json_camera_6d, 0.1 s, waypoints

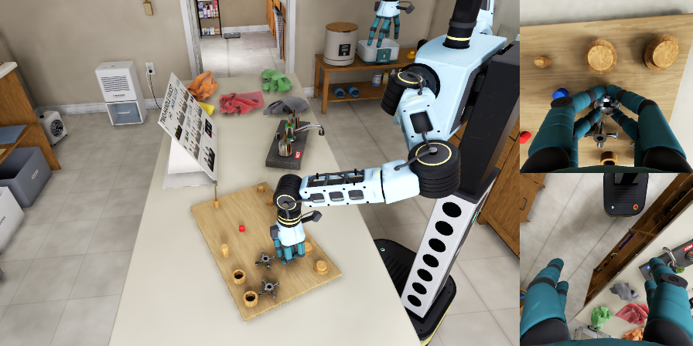R 465 -506 1294, 4 80 60, -70 45 -55, 112, tips 19 -66 131, 19 66 131, -19 66 131, -19 -66 131. L 77 221 929, 4 79 61, 38 55 -74, 0, tips 20 7 130, 19 -9 130, -19 -13 131, -19 13 131. Base. Camera 767, -4 -80 -61
{"right": {"position": [0.465, -0.506, 1.294], "rotation": [0.709, 0.405, -0.577, -0.704, 0.450, -0.549], "gripper": 0.112, "thumb": [0.019, -0.066, 0.131], "index": [0.019, 0.066, 0.131], "middle": [-0.019, 0.066, 0.131], "ring": [-0.019, -0.066, 0.131]}, "left": {"position": [0.077, 0.221, 0.929], "rotation": [0.926, -0.258, 0.276, 0.375, 0.554, -0.743], "gripper": 0.000, "thumb": [0.020, 0.007, 0.130], "index": [0.019, -0.009, 0.130], "middle": [-0.019, -0.013, 0.131], "ring": [-0.019, 0.013, 0.131]}, "base": [0.000, 0.000, 0.000]}

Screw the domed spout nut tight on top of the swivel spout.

{"right": {"position": [0.465, -0.506, 1.294], "rotation": [0.709, 0.406, -0.577, -0.704, 0.449, -0.550], "gripper": 0.112, "thumb": [0.019, -0.066, 0.131], "index": [0.019, 0.066, 0.131], "middle": [-0.019, 0.066, 0.131], "ring": [-0.019, -0.066, 0.131]}, "left": {"position": [0.076, 0.209, 0.923], "rotation": [0.926, -0.258, 0.276, 0.375, 0.554, -0.743], "gripper": 0.000, "thumb": [0.019, 0.004, 0.128], "index": [0.019, -0.002, 0.127], "middle": [-0.019, -0.004, 0.128], "ring": [-0.019, 0.004, 0.127]}, "base": [0.000, 0.000, 0.000]}
